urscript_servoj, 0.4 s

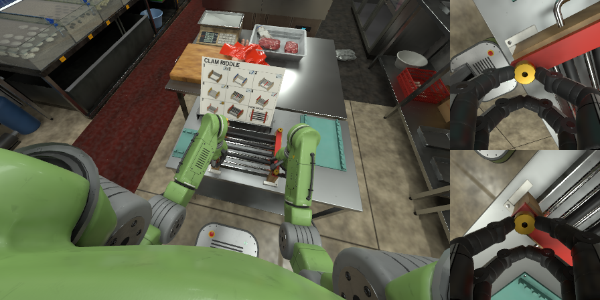R joints -6 -12 38 92 105 165 65, 439 -158 121, 0 0 -100, 69 72 0, 17, tips 18 -17 146, 18 17 146, -18 5 141, -18 -5 142. L joints -12 -39 85 58 133 130 -63, 419 126 122, 0 0 -100, 88 -47 0, 18, tips 18 17 146, 18 -18 146, -18 -6 142, -18 4 142. Torso joints 781. Base. Head 13 60. Camera 99 15 803, 49 11 -87, 23 -97 0
servoj([-0.1100, -0.2042, 0.6650, 1.6066, 1.8321, 2.8787, 1.1361]) # right
rq_move(220) # right
set_thumb([0.018, -0.017, 0.146]) # right
set_index([0.018, 0.017, 0.146]) # right
set_middle([-0.018, 0.005, 0.141]) # right
set_ring([-0.018, -0.005, 0.142]) # right
servoj([-0.2041, -0.6841, 1.4844, 1.0066, 2.3239, 2.2721, -1.1062]) # left
rq_move(218) # left
set_thumb([0.018, 0.017, 0.146]) # left
set_index([0.018, -0.018, 0.146]) # left
set_middle([-0.018, -0.006, 0.142]) # left
set_ring([-0.018, 0.004, 0.142]) # left
set_torso([0.781])
set_base([0.000, 0.000, 0.0000])
set_head([0.2285, 1.0451])

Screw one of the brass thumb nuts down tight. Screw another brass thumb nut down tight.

servoj([-0.1054, -0.2316, 0.6925, 1.6062, 1.8272, 2.8827, 1.4199]) # right
rq_move(249) # right
set_thumb([0.018, 0.009, 0.133]) # right
set_index([0.018, -0.021, 0.125]) # right
set_middle([-0.018, -0.017, 0.128]) # right
set_ring([-0.018, 0.018, 0.128]) # right
servoj([-0.1979, -0.7142, 1.4906, 1.0372, 2.3190, 2.2768, -1.4152]) # left
rq_move(248) # left
set_thumb([0.018, -0.010, 0.133]) # left
set_index([0.018, 0.020, 0.125]) # left
set_middle([-0.018, 0.017, 0.128]) # left
set_ring([-0.018, -0.019, 0.128]) # left
set_base([0.000, 0.000, -0.0004])
set_head([0.2261, 1.0423])
